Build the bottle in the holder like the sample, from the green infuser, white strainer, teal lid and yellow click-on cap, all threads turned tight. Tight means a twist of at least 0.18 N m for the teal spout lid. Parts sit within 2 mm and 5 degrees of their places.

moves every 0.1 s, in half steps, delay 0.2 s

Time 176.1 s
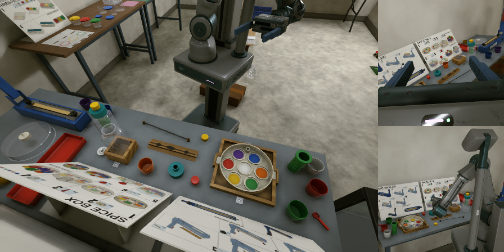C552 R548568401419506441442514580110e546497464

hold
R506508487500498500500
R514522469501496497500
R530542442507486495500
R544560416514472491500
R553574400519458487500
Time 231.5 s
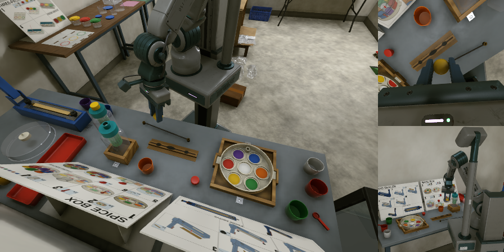C552 R465614352488599490438500578030e520504411

R384466485513484489500
R391474486509488490500
R402482489506492494500
R426490491
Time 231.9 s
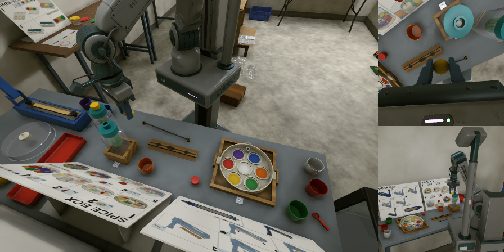C552 R442606349498600499428500569030e504507399

R450496492500498500500
R477498496
hold
hold
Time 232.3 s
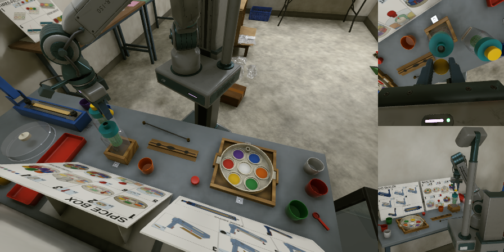C552 R426604347502600502425500567030e494511391

R501500502
hold
hold
R490500489
R479502478
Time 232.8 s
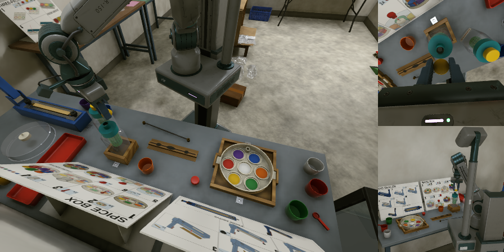C552 R426604347501600502425500567030e494512391

R475510473
R481516477
R489516487
R494514494
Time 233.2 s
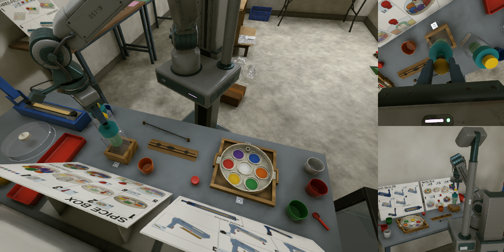C552 R422604344502600502425500567030e491514388

R497514499
R500512500
R502512499
R502510499
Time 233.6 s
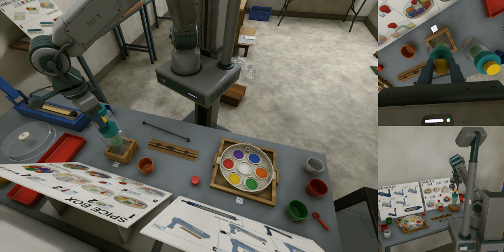C552 R421608342501600502426500567030e490517385

R501510502
R501506504
R502504506
R504502505498500501500
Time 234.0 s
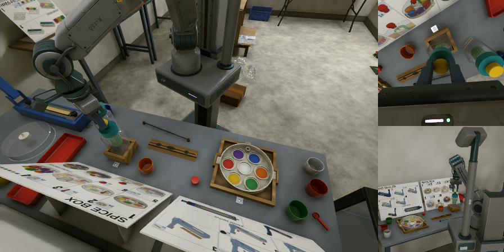C552 R421610342501600502425500567030e490517385

R504502505490500508500
R505502507483500517500
R505500507477500523500
R502500506475500524500
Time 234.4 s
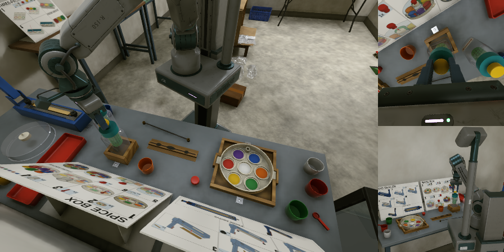C552 R422611343498600497425501567030e491516386

R502500506474500522500
R502500506474500522500
R502500506476502521500
R500502506478502521500
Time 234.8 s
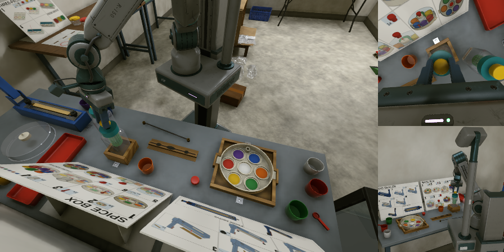C552 R422611343484597481425500566030e496509395

R499504504486500516500
R497504503495500508500
hold
hold
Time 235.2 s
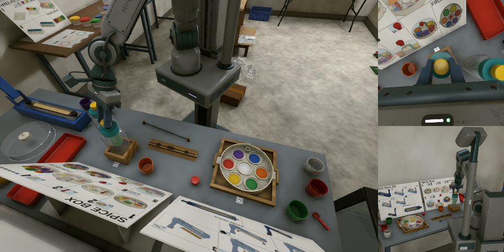C552 R423611343471590467425501566030e495503404

R499502503500500500500
hold
hold
hold
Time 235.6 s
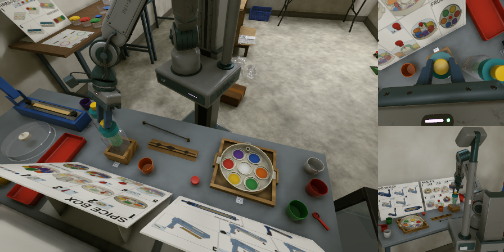C552 R422611343470589466425500566030e495503404

R501506502
R501512502
R498518501
R499522503
hold
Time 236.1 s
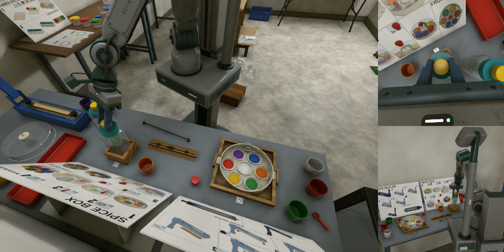C552 R422612343470589466425500567030e495503404

hold
hold
R501514502
R501506502
R501498502
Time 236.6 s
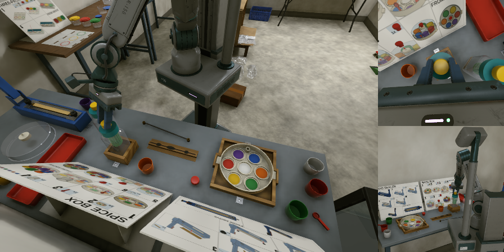C552 R422612343470589465425500566030e494503404

R501492502
R499490503
hold
hold
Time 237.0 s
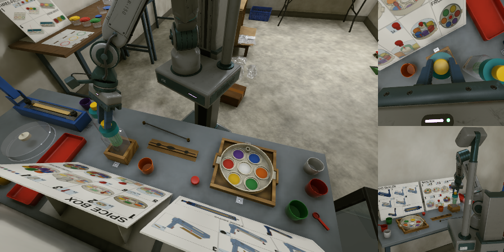C552 R422612343470589466425500566030e495503404

hold
hold
R500504500
R500508500
R501508502
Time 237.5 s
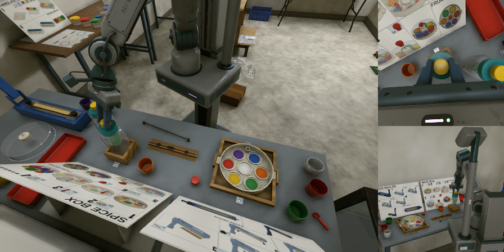C552 R422611344470589466425500566030e495503404

R501504502500500500516
hold
hold
hold
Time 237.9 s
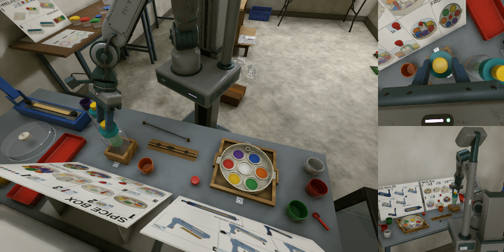C552 R422612344470589466425500567046e495503404

R500498500
R504484505
R509470512
R522456526
R533452537
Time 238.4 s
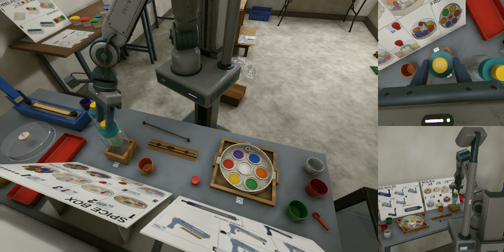C552 R422611344470589466425500566046e495503404

R539454543
R539460543e545482558
R529470534e544492539
R520478520e536498523
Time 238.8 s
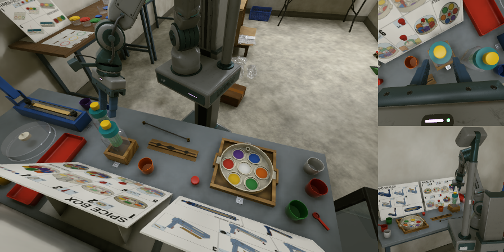C552 R428602350470589466425500566046e501498416

R508490510
R501496504
hold
hold
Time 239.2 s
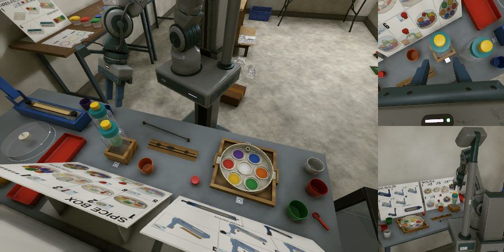C552 R433597355470589466425500566046e507497422

hold
hold
hold
hold
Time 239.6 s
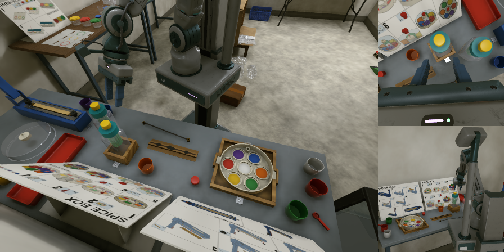C552 R433597355470589466425500567046e508497422

hold
hold
hold
hold
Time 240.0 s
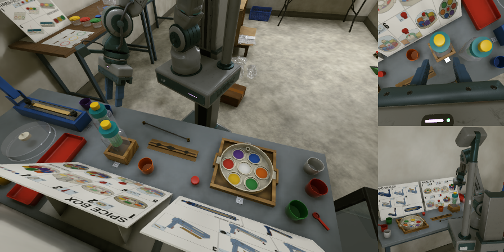C552 R433597355470589466425500567046e508497422

hold
hold
hold
hold
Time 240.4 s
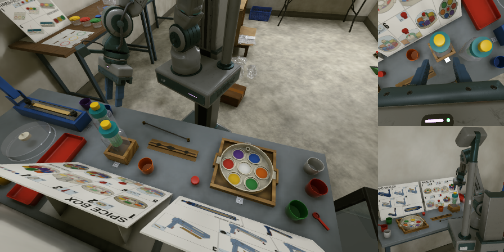C552 R433597355470589466425500567046e508497422

done
